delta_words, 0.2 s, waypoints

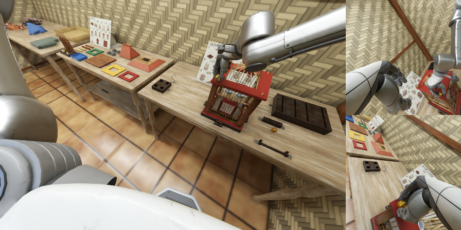R 215 306 492, 0 100 0, -3 0 100, 17, tips 16 34 134, 26 67 136, 6 67 135, -11 45 61. L 38 3 519, 32 94 13, -87 34 -35, 42, tips 14 -22 134, 25 -80 135, 7 -80 135, -11 -80 131. Base. Camera 584, 0 77 64, 100 0 0

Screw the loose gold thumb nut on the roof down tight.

R left 1 up 1 near 1 cw 24 tipright 1 close 15t501521493i498488496m500489496r499502500 L left 1 near 1 tipaway 0 open 1t500500500r500499500 B500500500
